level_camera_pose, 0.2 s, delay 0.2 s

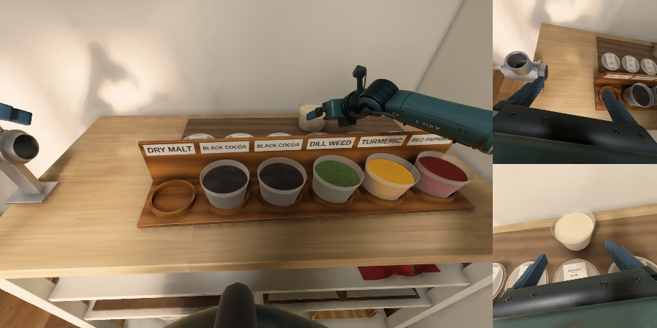R 253 322 600, -13 61 78, 99 0 17, 110. L -395 156 291, 8 71 70, 99 0 -10, 110. Base. Head -2 41. Camera 1247, 0 66 75, 100 0 0
R563580400487561578599500517110 L401539323508571570599500490110 B500500500 E500500

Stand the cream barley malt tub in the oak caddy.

R562588412
